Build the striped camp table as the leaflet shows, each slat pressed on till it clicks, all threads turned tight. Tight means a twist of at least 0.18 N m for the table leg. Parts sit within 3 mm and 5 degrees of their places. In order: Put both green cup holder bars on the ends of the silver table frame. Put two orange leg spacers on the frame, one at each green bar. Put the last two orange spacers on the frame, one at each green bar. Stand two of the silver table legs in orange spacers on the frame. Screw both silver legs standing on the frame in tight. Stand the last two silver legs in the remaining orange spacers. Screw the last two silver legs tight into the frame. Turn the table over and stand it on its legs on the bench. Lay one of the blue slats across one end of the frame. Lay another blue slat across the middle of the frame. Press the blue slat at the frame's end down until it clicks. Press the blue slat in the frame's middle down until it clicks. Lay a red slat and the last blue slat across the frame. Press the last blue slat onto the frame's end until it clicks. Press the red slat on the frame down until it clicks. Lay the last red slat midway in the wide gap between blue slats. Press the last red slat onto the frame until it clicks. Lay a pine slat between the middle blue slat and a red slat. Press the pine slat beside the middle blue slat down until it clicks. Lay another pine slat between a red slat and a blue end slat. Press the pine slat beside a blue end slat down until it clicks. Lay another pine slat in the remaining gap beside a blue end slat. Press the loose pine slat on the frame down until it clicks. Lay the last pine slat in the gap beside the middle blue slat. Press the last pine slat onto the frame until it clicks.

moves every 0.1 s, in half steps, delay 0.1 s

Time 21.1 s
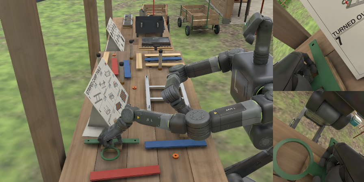C530 R562719534500600499599500489013t517527607i518565608m506545562r490543556l478542551e556680606 L463725506499600500600501498024t516480606i517427607m506456574r490460566l479461560e556664466

R500498500 L504504505t501500500
Li500499501
hold
hold
Lt501499500i500502501
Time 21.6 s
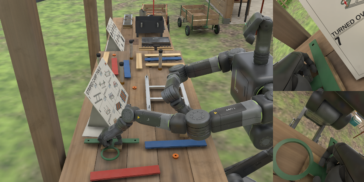C530 R562719534500600499599500489013t516527607i518565608m506545562r490543556l478542551e556680606 L463725506499600500600501499023t516480606i517427607m506456574r490460566l479461560e556665467

L502502504t501496501i500504501
hold
L503500502t501496501i501504501
Lt501497500i501505501
hold
